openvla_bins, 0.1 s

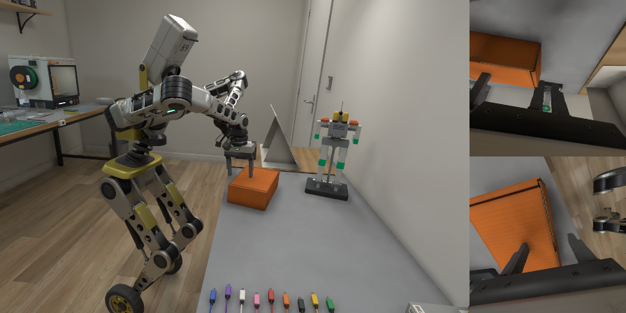R 22 67 1059, 4 95 30, -94 -7 33, 77. L 68 1 1192, 61 80 -2, 42 -30 86, 14. Base. Camera 488, 6 -94 -33

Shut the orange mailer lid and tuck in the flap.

129 118 125 128 128 128 179 128 128 128 128 128 128 33 128 128 128
